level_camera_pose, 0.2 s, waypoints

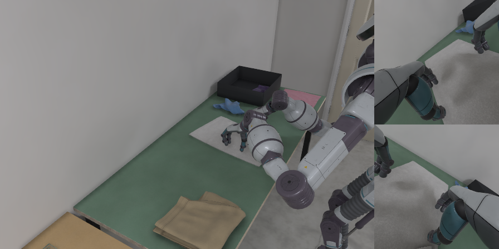R 379 1036 1627, 1 100 1, -71 0 71, 70, tips 21 13 153, 30 103 155, 6 104 155. L 235 1028 1458, -1 100 2, 70 2 -71, 70, tips 21 -13 153, 30 -103 154, 6 -103 155. Base. Camera 1905, -1 52 85, 100 2 0
R595759657501600501429500571070t500500500i500500500m500500500 L559757615499600502570502429070t500500500i500500500m500500500 B500500500

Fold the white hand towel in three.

R594763658501600501429499571070 L559760615499600502570502429070m500501500
